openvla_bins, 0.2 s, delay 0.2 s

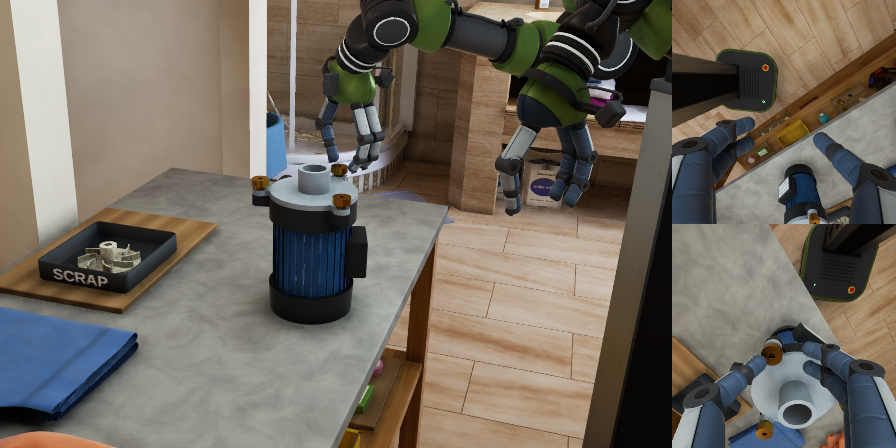R 15 -104 1189, -3 93 37, 68 29 -67, 39, tips 0 -28 146, 12 28 146, -12 28 147. L 236 -32 895, -4 92 38, -85 17 -50, 63, tips 0 41 145, 12 -39 146, -12 -40 146. Base. Camera 588, 4 -92 -38

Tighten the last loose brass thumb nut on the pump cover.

128 128 128 129 74 107 80 128 128 128 128 128 128 128 128 128 128 128 128 128 128 128 130 128 128 128 128 128 128 128 128 128 128 128 128
